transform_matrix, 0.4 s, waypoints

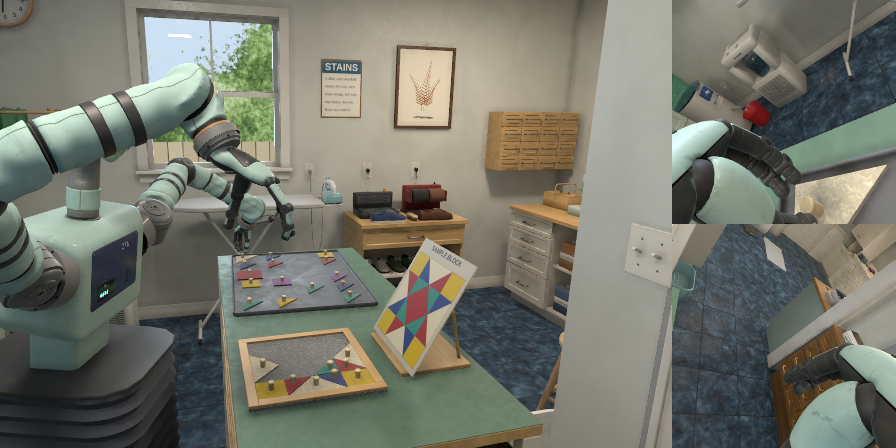R 499 -308 1287, 0 0 -100, 94 -34 0, 81, tips 13 -10 103, 18 89 104, 3 90 105. L 177 751 935, 0 0 -100, 76 -65 0, 22, tips 13 -22 105, 20 -57 105, 5 -57 106. Base. Camera 658 -953 1447, -7 97 -23, 100 8 1
right matrix: 0.343 0.939 0.003 0.499 0.939 -0.343 0.003 -0.308 0.004 0.002 -1.000 1.287; gripper: 0.081; thumb: 0.013 -0.010 0.103; index: 0.018 0.089 0.104; middle: 0.003 0.090 0.105
left matrix: 0.645 0.764 -0.001 0.177 0.764 -0.645 0.000 0.751 0.000 -0.001 -1.000 0.935; gripper: 0.022; thumb: 0.013 -0.022 0.105; index: 0.020 -0.057 0.105; middle: 0.005 -0.057 0.106
base: 0.000 0.000 0.000

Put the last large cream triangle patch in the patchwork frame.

right matrix: 0.344 0.939 0.003 0.499 0.939 -0.344 0.003 -0.308 0.004 0.002 -1.000 1.287
left matrix: 0.645 0.764 0.000 0.177 0.764 -0.645 0.001 0.751 0.001 -0.001 -1.000 0.916; gripper: 0.010; thumb: 0.013 -0.027 0.105; index: 0.020 -0.050 0.105; middle: 0.005 -0.049 0.105
